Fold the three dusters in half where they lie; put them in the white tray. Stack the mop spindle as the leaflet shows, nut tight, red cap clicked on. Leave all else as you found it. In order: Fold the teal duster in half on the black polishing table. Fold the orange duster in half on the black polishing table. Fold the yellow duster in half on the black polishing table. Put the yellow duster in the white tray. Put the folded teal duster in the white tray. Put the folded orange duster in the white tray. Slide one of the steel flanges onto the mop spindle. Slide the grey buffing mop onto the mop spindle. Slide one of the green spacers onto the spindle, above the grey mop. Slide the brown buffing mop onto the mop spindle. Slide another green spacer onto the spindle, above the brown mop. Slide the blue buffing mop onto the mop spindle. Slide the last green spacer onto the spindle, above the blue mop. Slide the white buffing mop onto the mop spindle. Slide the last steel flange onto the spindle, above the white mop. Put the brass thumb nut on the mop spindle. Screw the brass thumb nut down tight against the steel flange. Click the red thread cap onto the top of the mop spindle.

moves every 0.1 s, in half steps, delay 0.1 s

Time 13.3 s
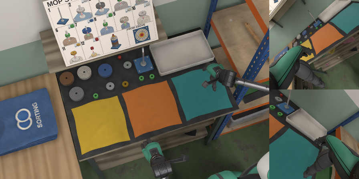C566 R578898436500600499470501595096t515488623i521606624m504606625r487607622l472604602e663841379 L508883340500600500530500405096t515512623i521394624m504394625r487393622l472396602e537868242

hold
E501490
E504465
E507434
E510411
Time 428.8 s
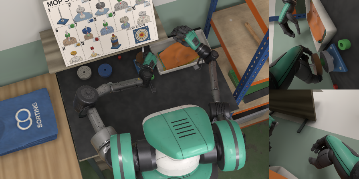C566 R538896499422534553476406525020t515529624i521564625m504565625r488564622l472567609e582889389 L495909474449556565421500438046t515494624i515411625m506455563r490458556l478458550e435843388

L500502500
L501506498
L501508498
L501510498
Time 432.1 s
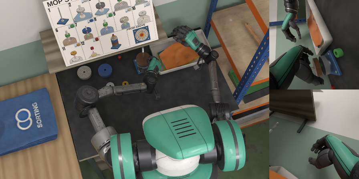C566 R538896499422534553477406525020t515529624i521564625m504565625r488564622l472567609e582890388 L501910465449556565421500438060t515504624i515403625m506456574r490460566l478461559e436844389

hold
hold
hold
hold
L502498494502508501500t500497500i500503500e496490499
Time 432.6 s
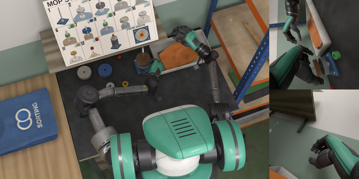C566 R538896499422534553477406525020t515529624i521564625m504565625r488564622l472567609e582890388 L502910463449556565421500438060t515504624i515403625m506456574r490460566l478461559e436844389

L503498488502514501500t500491500i500509500e484492492
L502500484500518500500t500488500i500512500e478494488
L502502484500520500500t500489500i500512500e475496485
L504502485500524500500t500489500i500512500e475494485
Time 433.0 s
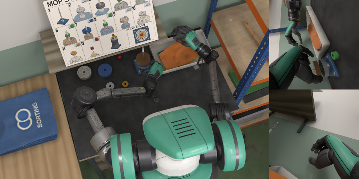C566 R538896499422534553476406525020t515529624i521564625m504565625r488564622l472567609e582890388 L503910461457555572414500449041t515492624i515415625m506456574r490460566l478461559e432843387

L503504482500524500500t500489500i500505500e474494483
L503504482500526500500t500497500i500505500e474494483
L502504484500526500500t500498500i500503500e476492483
L502506484500526500500t500498500
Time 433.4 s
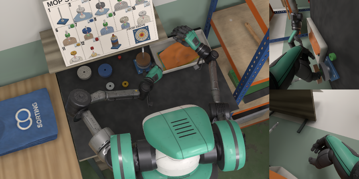C566 R538896499422534553477406525020t515529624i521564625m504565625r488564622l472567609e582890388 L504911457472556578406500466030t515485625i515423625m506456574r490460566l478461559e427841383

L502506486500526500500t501496500i501505500
L500510485498526499500t500499500i500501500
L499512487496526501500t500499500
L499512489494526500500
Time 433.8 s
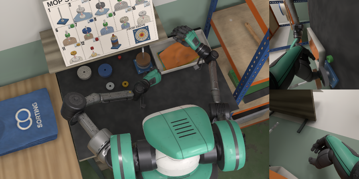C566 R538896499422534553477406525020t515529624i521564625m504565625r488564622l472567609e582890388 L505913454487557581401499484026t515482625i515425625m506456574r490460566l478461559e422841379

L500514492492524498500
L500514494492520498500
L500514494492520500500
L499514496492518500500
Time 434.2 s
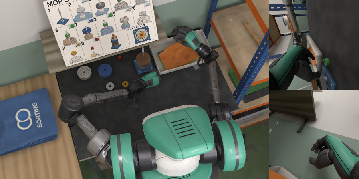C566 R538896499422534553476406525020t515529624i521564625m504565625r488564622l472567609e582890388 L505917452500561579400499501026t515482625i515425625m506456574r490460566l478461559e420841378

L499512496494514500500
L499508496496508499500
hold
hold
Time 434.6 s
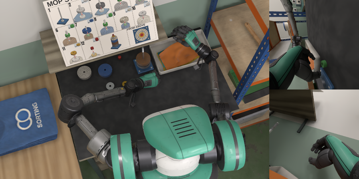C566 R538896499422534553476406525020t515529624i521564625m504565625r488564622l472567609e582890388 L505919452506564577400500508026t515482625i515425625m506456574r490460566l478461559e420841377

hold
L498506506
L497514510
L498518508499498502500
L500518506
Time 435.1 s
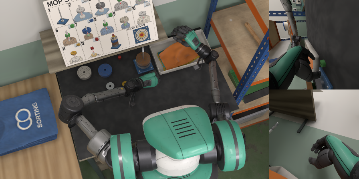C566 R538896499422534553476406525020t515529624i521564625m504565625r488564622l472567609e582890388 L505921453506564577400500507026t515482625i515425625m506456574r490460566l478461559e421843378

L500520506
L499518504
hold
L500502500
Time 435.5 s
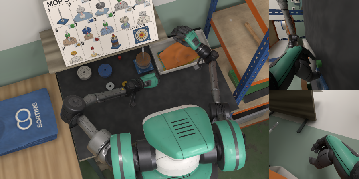C566 R538896499422534553476406525020t515529624i521564625m504565625r488564622l472567609e582890388 L505925454505564576400499507026t515482625i515425625m506456574r490460566l478461559e422846378

L500500500
hold
hold
L501502498
L501506498499500498500
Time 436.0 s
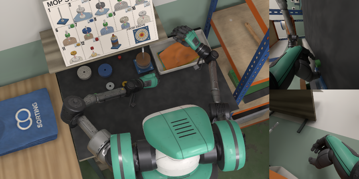C566 R538896499422534553477406525020t515529624i521564625m504565625r488564622l472567609e582890388 L505925454505564577400499507026t515482625i515425625m506456574r490460566l478461559e422847378

L500508500
L500508500
hold
hold
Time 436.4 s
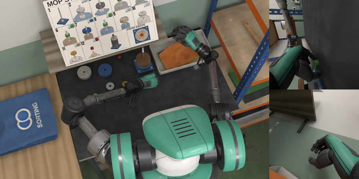C566 R538896499422534553476406525020t515529624i521564625m504565625r488564622l472567609e582890388 L505927454505565576400500507026t515482625i515425625m506456574r490460566l478461559e422849378

hold
Lt500494500i500506500
Lt500489500i500511500
Lt500496499i500504499
Lt501491498i501508498m500500498r500500498l501499498
